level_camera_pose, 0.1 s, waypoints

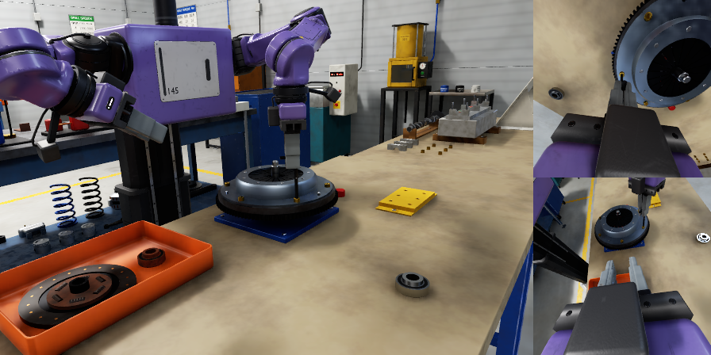R -194 97 637, 53 53 66, 78 0 -62, 26. L 44 195 783, 0 100 1, -3 -1 100, 5. Base. Camera 361, -1 28 96, 100 5 0
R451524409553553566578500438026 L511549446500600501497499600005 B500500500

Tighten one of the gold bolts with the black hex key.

R451524409552554566578500438026 L512549446499600500497500600000
